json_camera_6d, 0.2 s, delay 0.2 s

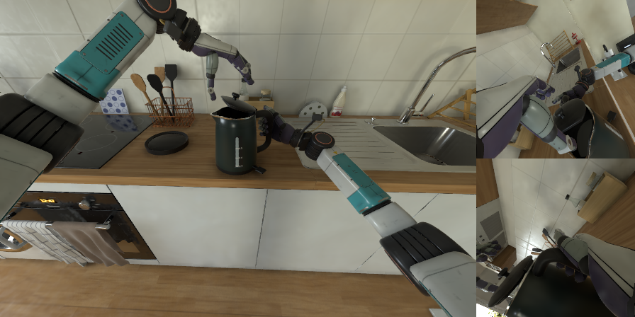R 60 -128 544, -97 -11 -21, -12 -54 83, 0, tips 53 100 78, 21 42 85, 5 38 78, -11 34 72, -28 46 82. L -16 -195 438, 24 73 64, -91 41 -12, 93, tips 15 10 122, 21 -103 119, 4 -105 123, -13 -106 119, -28 -102 98. Camera 1284, 0 -81 -58
{"right": {"position": [0.060, -0.128, 0.544], "rotation": [0.202, -0.836, -0.509, -0.124, -0.538, 0.834], "gripper": 0.000, "thumb": [0.053, 0.100, 0.078], "index": [0.021, 0.042, 0.085], "middle": [0.005, 0.038, 0.078], "ring": [-0.011, 0.034, 0.072], "little": [-0.028, 0.046, 0.082]}, "left": {"position": [-0.016, -0.195, 0.438], "rotation": [0.344, 0.550, -0.761, -0.907, 0.406, -0.116], "gripper": 0.093, "thumb": [0.015, 0.010, 0.122], "index": [0.021, -0.103, 0.119], "middle": [0.004, -0.105, 0.123], "ring": [-0.013, -0.106, 0.119], "little": [-0.028, -0.102, 0.098]}}

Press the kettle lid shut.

{"right": {"position": [0.061, -0.128, 0.544], "rotation": [0.217, -0.836, -0.505, -0.126, -0.537, 0.834], "gripper": 0.000, "thumb": [0.054, 0.100, 0.078], "index": [0.021, 0.041, 0.081], "middle": [0.005, 0.037, 0.074], "ring": [-0.011, 0.034, 0.068], "little": [-0.028, 0.045, 0.080]}, "left": {"position": [-0.061, -0.161, 0.442], "rotation": [0.343, 0.549, -0.762, -0.907, 0.404, -0.118], "gripper": 0.093, "thumb": [0.015, 0.010, 0.122], "index": [0.021, -0.103, 0.119], "middle": [0.004, -0.105, 0.123], "ring": [-0.013, -0.106, 0.119], "little": [-0.028, -0.102, 0.098]}}
